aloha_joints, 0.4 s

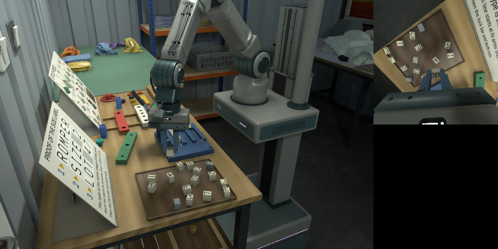R joints -14 38 25 93 -19 52 -14, 530 290 119, 1 1 -100, 87 -49 1, 21. Torso joints 479. Base. Camera 760 982 569, -34 -82 -46, -92 39 -1
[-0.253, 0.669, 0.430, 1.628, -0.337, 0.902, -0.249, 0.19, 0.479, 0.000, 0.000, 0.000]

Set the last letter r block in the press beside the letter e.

[0.002, 0.488, 0.522, 1.997, -0.352, 0.744, -0.628, 0.00, 0.479, 0.000, 0.000, 0.000]
